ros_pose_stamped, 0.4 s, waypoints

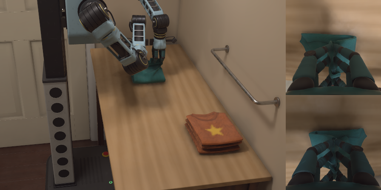R 310 95 881, 0 8 -100, 3 100 8, 0, tips 18 -6 131, 19 10 132, -19 10 131, -19 -8 131. L 422 92 881, 1 8 -100, -4 -100 -8, 0, tips 18 6 131, 19 -9 132, -19 -12 131, -19 6 131. Base. Camera -23 -1632 1732, 18 84 -52, 98 -19 3
right_pose: {position: {x: 0.3097, y: 0.0949, z: 0.8813}, orientation: {x: -0.016, y: -0.999, z: -0.042, w: 0.000}}
right_gripper: {position: 0.0000}
right_thumb: {thumb_x: 0.0182, thumb_y: -0.0057, thumb_z: 0.1307}
right_index: {index_x: 0.0186, index_y: 0.0103, index_z: 0.1315}
right_middle: {middle_x: -0.0186, middle_y: 0.0099, middle_z: 0.1312}
right_ring: {ring_x: -0.0186, ring_y: -0.0077, ring_z: 0.1309}
left_pose: {position: {x: 0.4217, y: 0.0921, z: 0.8810}, orientation: {x: -0.999, y: 0.018, z: -0.002, w: 0.042}}
left_gripper: {position: 0.0000}
left_thumb: {thumb_x: 0.0185, thumb_y: 0.0063, thumb_z: 0.1313}
left_index: {index_x: 0.0186, index_y: -0.0095, index_z: 0.1315}
left_middle: {middle_x: -0.0186, middle_y: -0.0122, middle_z: 0.1306}
left_ring: {ring_x: -0.0186, ring_y: 0.0057, ring_z: 0.1305}
base: {forward: 0.0000, left: 0.0000, turn_left: 0.000}

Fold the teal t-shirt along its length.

right_pose: {position: {x: 0.3111, y: 0.1255, z: 0.8589}, orientation: {x: -0.018, y: -0.998, z: -0.065, w: 0.000}}
right_thumb: {thumb_x: 0.0183, thumb_y: 0.0200, thumb_z: 0.1151}
right_index: {index_x: 0.0186, index_y: -0.0273, index_z: 0.1047}
right_middle: {middle_x: -0.0186, middle_y: -0.0259, middle_z: 0.1063}
right_ring: {ring_x: -0.0186, ring_y: 0.0265, ring_z: 0.1063}
left_pose: {position: {x: 0.4236, y: 0.1224, z: 0.8586}, orientation: {x: -0.998, y: 0.018, z: -0.002, w: 0.061}}
left_gripper: {position: 0.0002}
left_thumb: {thumb_x: 0.0185, thumb_y: -0.0194, thumb_z: 0.1155}
left_index: {index_x: 0.0186, index_y: 0.0280, index_z: 0.1049}
left_middle: {middle_x: -0.0186, middle_y: 0.0225, middle_z: 0.1079}
left_ring: {ring_x: -0.0186, ring_y: -0.0278, ring_z: 0.1058}
base: {forward: -0.0001, left: 0.0000, turn_left: 0.000}
